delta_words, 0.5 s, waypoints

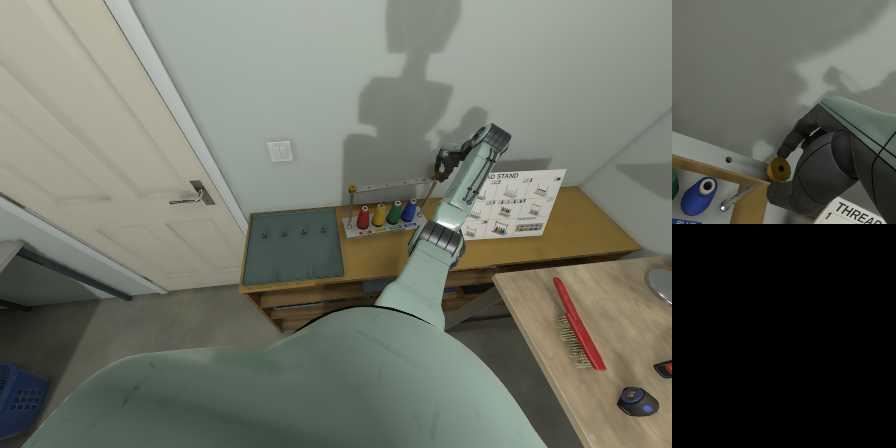R 401 579 667, -1 100 3, 6 -3 100, 19, tips 18 31 149, 24 83 150, 8 54 79, -13 51 70. Base. Head 24 54. Camera 865, 0 81 59, 100 0 0

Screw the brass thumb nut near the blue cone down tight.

R right 0 tipaway 0 close 19t489517500i511483499m500500503r500500502 B500500500
